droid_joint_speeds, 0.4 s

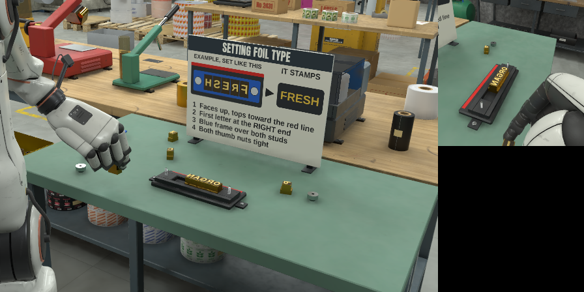R joints -34 -6 128 -71 87 136, 490 63 71, 46 -4 -88, -13 -99 -3, 5, tips 21 46 176, 22 84 178, 9 62 93, -14 58 83, -30 58 75. Torso joints 413. Base. Camera -450 -521 553, 88 31 -37, 35 -94 4

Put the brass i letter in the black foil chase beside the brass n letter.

[0.27, -0.39, 0.26, -0.02, -0.59, -0.53, 1.00, 0.000, 0.000, 0.000, 0.000, 0.000, 0.000, 0.000, 0.003, -0.008, -0.002, 0.005, -0.005, -0.002, 0.003, -0.007, 0.000, 0.000, 0.000, 0.000]
